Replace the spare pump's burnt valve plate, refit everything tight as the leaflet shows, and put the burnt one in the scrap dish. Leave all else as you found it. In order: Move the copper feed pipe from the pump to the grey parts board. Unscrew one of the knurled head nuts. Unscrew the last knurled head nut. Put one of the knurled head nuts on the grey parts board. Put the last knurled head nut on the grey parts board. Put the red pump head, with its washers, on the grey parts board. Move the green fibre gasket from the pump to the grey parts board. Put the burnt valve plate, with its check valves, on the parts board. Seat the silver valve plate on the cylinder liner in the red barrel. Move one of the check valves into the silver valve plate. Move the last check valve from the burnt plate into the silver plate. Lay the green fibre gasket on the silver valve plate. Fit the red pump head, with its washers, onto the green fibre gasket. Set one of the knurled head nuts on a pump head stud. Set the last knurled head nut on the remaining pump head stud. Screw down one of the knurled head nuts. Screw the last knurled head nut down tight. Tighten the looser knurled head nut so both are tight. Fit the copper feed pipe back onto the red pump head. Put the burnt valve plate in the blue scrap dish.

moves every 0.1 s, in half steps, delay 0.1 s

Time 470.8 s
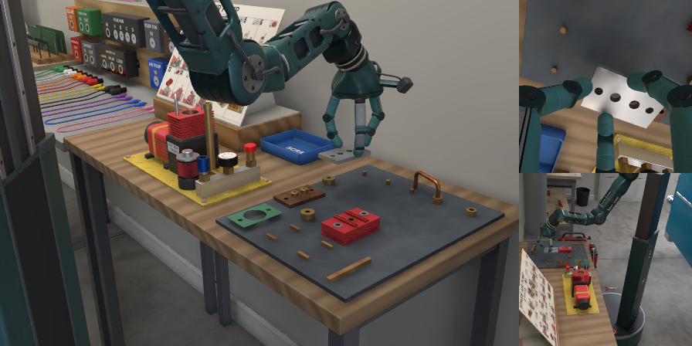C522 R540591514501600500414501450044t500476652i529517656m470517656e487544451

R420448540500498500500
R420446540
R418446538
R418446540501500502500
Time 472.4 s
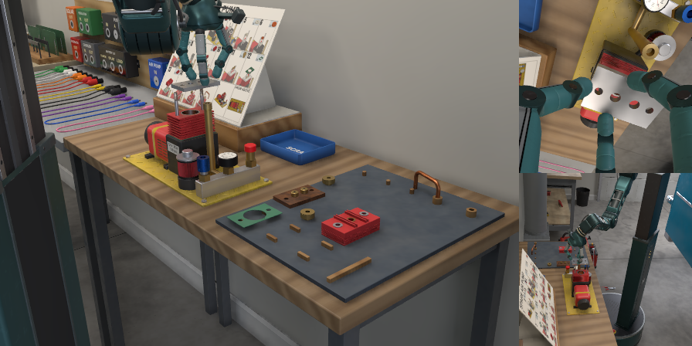C522 R467566551502600502414503449044t500476652i529517656m470517656e457529477

hold
hold
hold
hold
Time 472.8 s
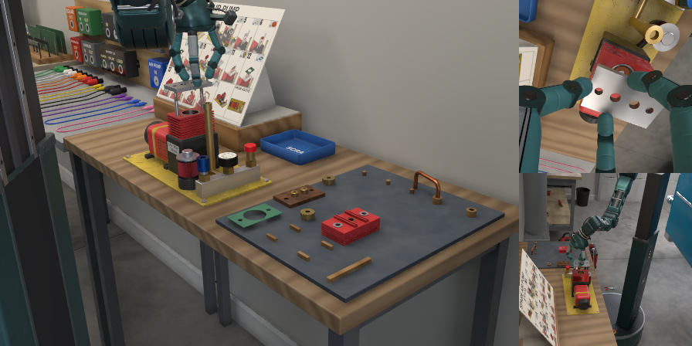C522 R466566551502600503414503449044t500476652i529517656m470517656e456529478

hold
R497502499499500498500
R497506499
R500506500
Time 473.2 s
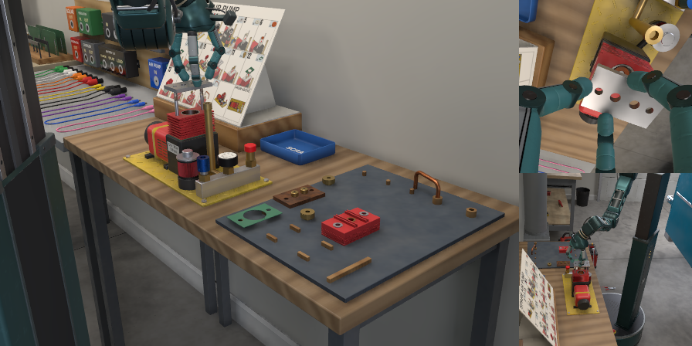C522 R466567551503600502414503449044t500476652i529517656m470517656e456529478

R500504500
R500504500
R499504498
R499504498
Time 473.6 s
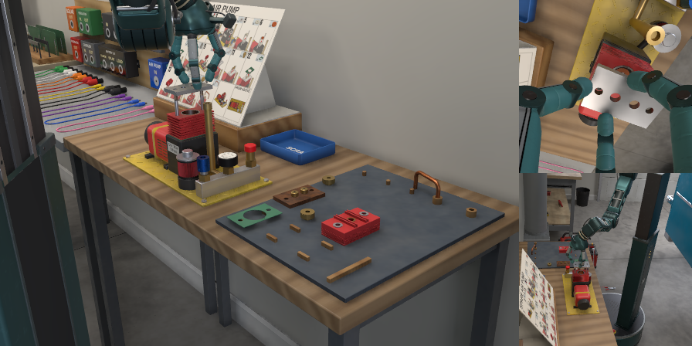C522 R466568551503600502414503449044t500476652i529517656m470517656e456529477

R500504500
hold
hold
hold
R499512498
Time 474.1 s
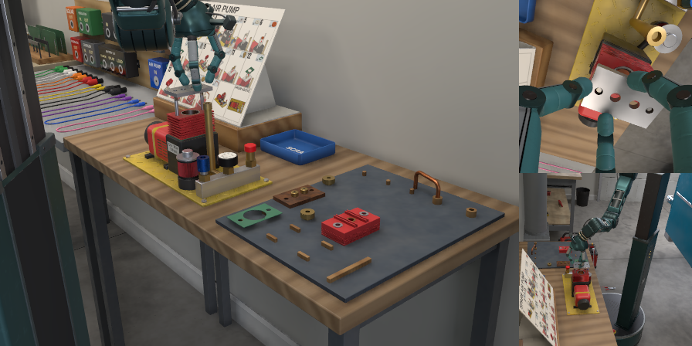C522 R466569551503600502414503449044t500476652i529517656m470517656e456529477

R499522498
R499526498
R500526500
R500526500
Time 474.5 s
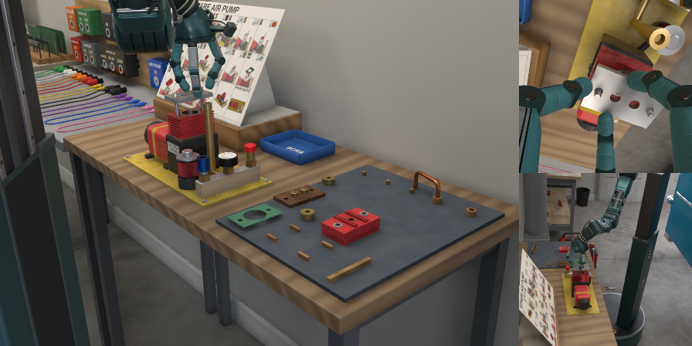C522 R466574551503600502414503449044t500476652i529517656m470517656e456530476

R500524500
R502520499
R500514500
R500510500
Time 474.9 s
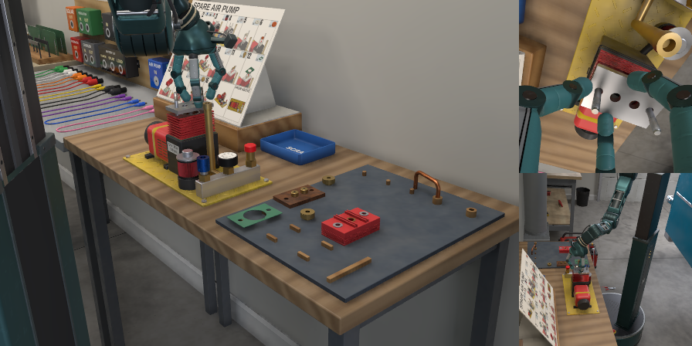C522 R466579551503600502414503448044t500476652i529517656m470517656e456531476

R500508500
hold
hold
hold
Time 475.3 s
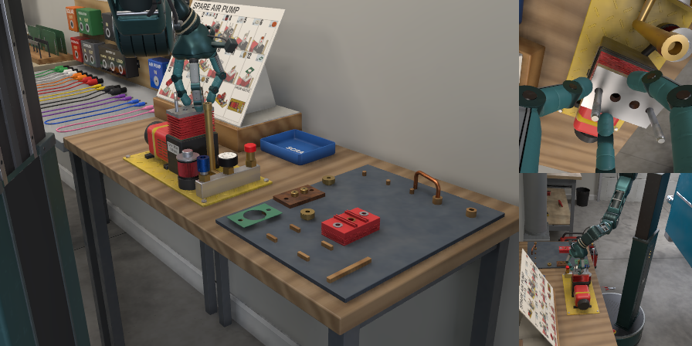C522 R466580551503600502414504449044t500476652i529517656m470517656e456531476

Rt500489500i510506500m489506500
Ri514508500m486508500
Ri515509500m485509500
Ri507504499m494504499
Ri499500498m501499498
